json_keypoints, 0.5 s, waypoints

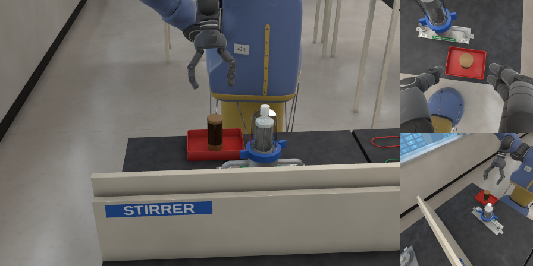R 562 -138 240, 43 9 -90, 21 -98 0, 99, tips 0 -62 177, 15 60 178, -15 60 178. Base. Camera 2075 7 958, -85 -11 -52, -11 99 -3
{"arm": {"points": [510.4, -149.0, 347.6, 549.8, -79.7, 240.0, 574.7, -196.1, 240.0], "thumb": [0.0, -61.6, 176.6], "index": [15.2, 60.1, 178.2], "middle": [-15.2, 59.9, 178.3]}, "base": [0.0, 0.0, 0.000]}

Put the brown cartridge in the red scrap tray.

{"done": true}
